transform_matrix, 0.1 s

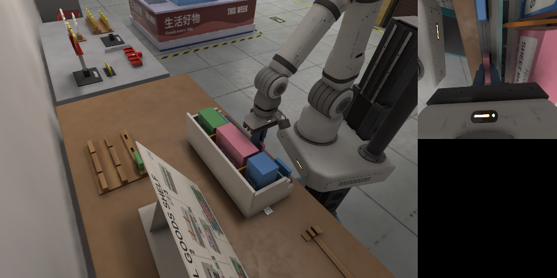R 340 84 93, 0 0 -100, 95 32 0, 12. Base. Camera 630 627 665, -16 -71 -69, -98 20 2
matrix: -0.324 0.946 0.001 0.340 0.946 0.324 -0.004 0.084 -0.004 0.000 -1.000 0.093; gripper: 0.012
base: 0.000 0.000 0.000

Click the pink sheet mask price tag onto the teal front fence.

matrix: -0.325 0.946 0.002 0.340 0.946 0.325 -0.004 0.084 -0.004 0.000 -1.000 0.095; gripper: 0.022
